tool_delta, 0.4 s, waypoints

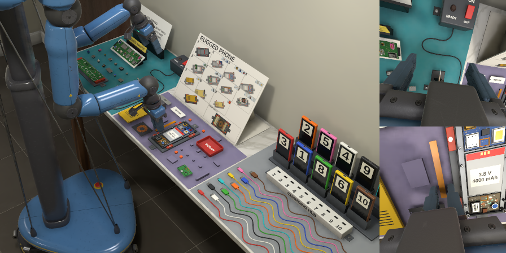R -128 1415 1675, 12 99 9, 60 0 -80, 19. L -167 1268 2048, 32 94 12, 60 -11 -79, 94. Base. Camera 2235, 0 65 76, 100 0 0

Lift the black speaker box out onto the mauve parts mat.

R493540474500497500500 L500500500 B500500500
